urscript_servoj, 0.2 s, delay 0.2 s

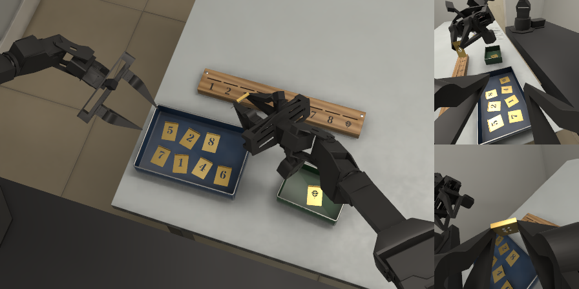R joints 43 20 106 -60 -25 -115, 432 -23 172, 38 85 -37, 84 -49 -26, 29. L joints 24 10 114 73 66 42, 348 146 181, -19 -87 -45, -89 35 -30, 48. Camera -56 -220 1297, 32 18 -93, 33 -94 -7
servoj([0.7504, 0.3508, 1.8438, -1.0553, -0.4281, -2.0032]) # right
rq_move(143) # right
servoj([0.4229, 0.1796, 1.9966, 1.2696, 1.1520, 0.7355]) # left
rq_move(69) # left

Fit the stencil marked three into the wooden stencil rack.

servoj([0.8257, 0.3703, 1.7450, -0.9920, -0.0737, -1.9175]) # right
rq_move(181) # right
servoj([0.3735, 0.0774, 2.1002, 1.1792, 1.1206, 0.9855]) # left
rq_move(58) # left
